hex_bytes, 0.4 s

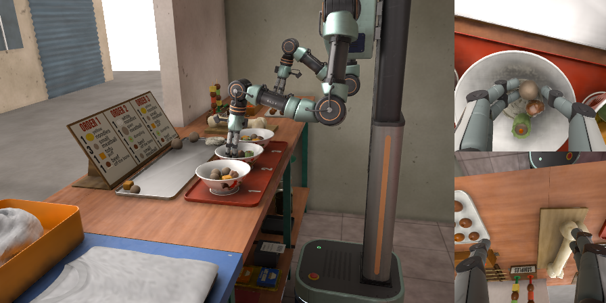R 227 383 1862, -23 97 8, -33 0 -94, 126, tips 0 -75 146, 12 74 147, -12 74 147. L -8 482 1361, -17 98 3, 14 0 99, 34, tips 0 26 145, 12 -25 146, -12 -25 147. Base. Camera 1380, -2 33 94, 100 5 0

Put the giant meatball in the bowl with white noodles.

8008008008008008000008008008008008008008008008008E58776A88008008009038008A5801800751801800750801800800800
